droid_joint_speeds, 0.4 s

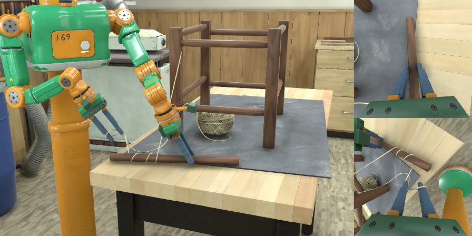R joints 3 2 -43 115 -158 88 65, 259 85 75, 10 54 -83, -25 -80 -55, 28. L joints 37 13 -30 60 0 -92 -106, 431 268 25, 9 44 -89, 84 -52 -17, 24. Torso joints 856. Camera 1485 -257 499, -87 40 -28, 42 91 -1

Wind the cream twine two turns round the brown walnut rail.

[0.42, 0.33, -0.23, 0.52, 0.39, 0.41, 0.44, 0.65, 0.02, -0.01, 0.00, -0.04, 0.00, 0.02, 0.00, 1.00, 0.001]
